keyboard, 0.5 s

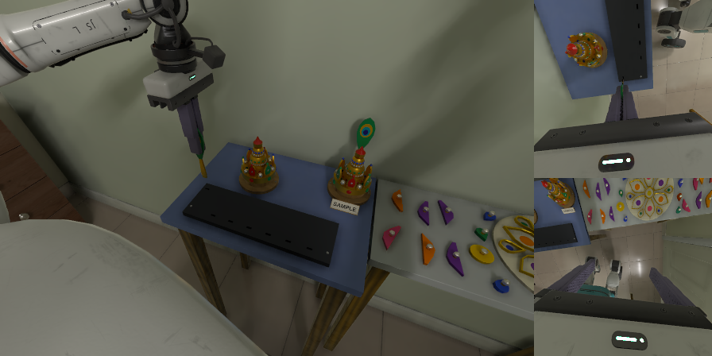R 345 75 70, 0 100 0, 78 0 -62, 128. L -151 306 433, 0 100 0, -38 0 -93, 3. Base. Head 38 43. Camera 437, 0 68 73, 100 0 0

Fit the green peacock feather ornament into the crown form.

L> d46 r76 w29 x2
